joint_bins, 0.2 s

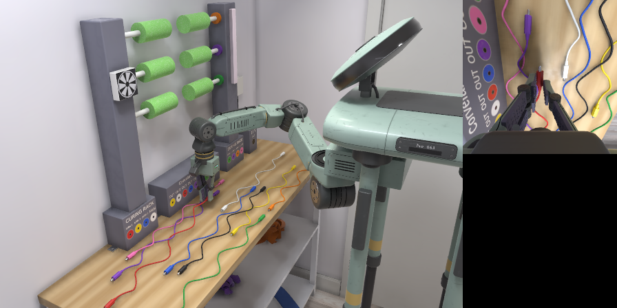R joints 53 110 -78 115 112 -93 152, 642 60 55, 1 -2 -100, -100 -5 0, 12. Torso joints 579. Base. Camera -65 1091 753, 46 -79 -40, -87 -49 -3

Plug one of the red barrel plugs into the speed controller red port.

126 130 140 121 133 116 104 1 128 128 128 128
